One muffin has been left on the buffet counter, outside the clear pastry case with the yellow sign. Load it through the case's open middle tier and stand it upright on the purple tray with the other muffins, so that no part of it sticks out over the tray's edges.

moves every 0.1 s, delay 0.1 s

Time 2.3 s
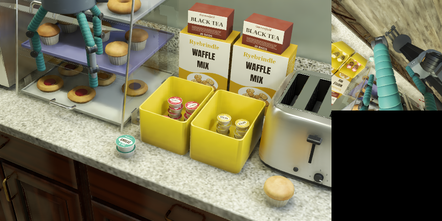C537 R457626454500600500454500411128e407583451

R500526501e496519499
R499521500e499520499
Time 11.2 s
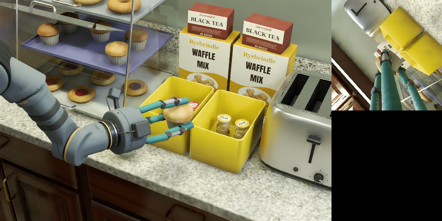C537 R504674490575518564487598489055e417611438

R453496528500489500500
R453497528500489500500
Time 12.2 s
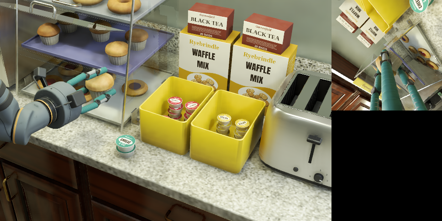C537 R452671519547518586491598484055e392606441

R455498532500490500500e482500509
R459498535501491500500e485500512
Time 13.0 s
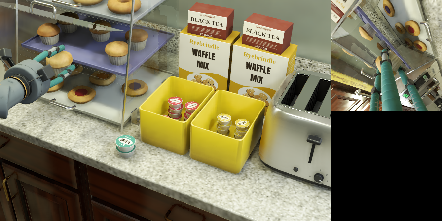C537 R424670547530518594495598483055e383607453

R494500511
R498500504
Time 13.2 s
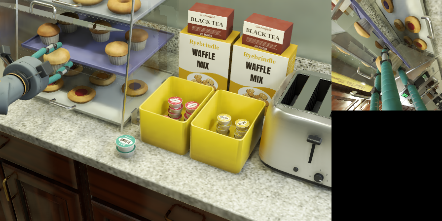C537 R423670549528518594495598483055e383607454

hold
hold
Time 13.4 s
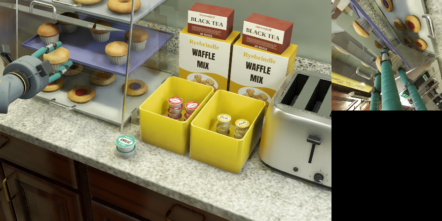C537 R422670549528518594495598483055e383607454

hold
R504500509
R508500519
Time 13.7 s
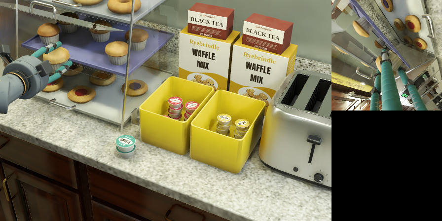C537 R423670550528518594495598483055e384607455

R511501528
R513500533
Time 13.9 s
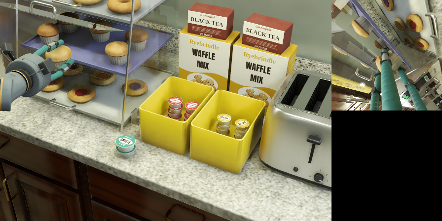C537 R425670555528518594495598483055e386609458

R513500536
R513501537
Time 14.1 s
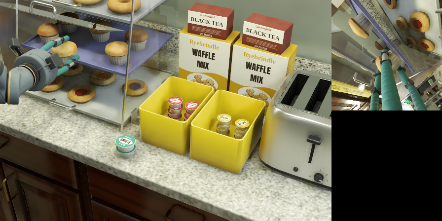C537 R427670563528518594495598483055e389611463

R512501536
R511500533
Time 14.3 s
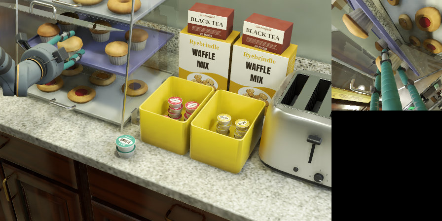C537 R430670571528518594495598483055e392613469

R509501528
R507503522
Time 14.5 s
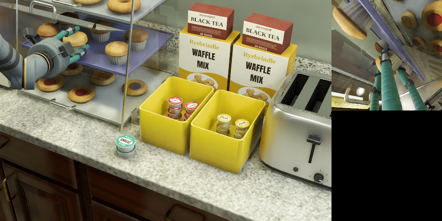C537 R432671579528518594495598483055e394615473

R505505515e508505515
R503506510e506505512
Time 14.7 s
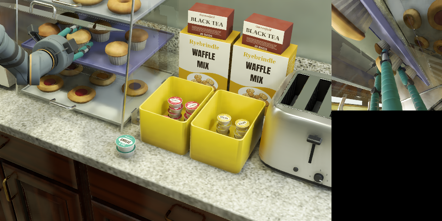C537 R434671583528518594495598483055e396617476

R502508506
R501507503
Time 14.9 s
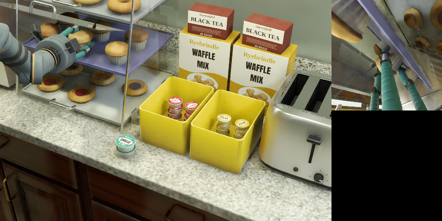C537 R434673585528518594495598483055e396618478

hold
hold
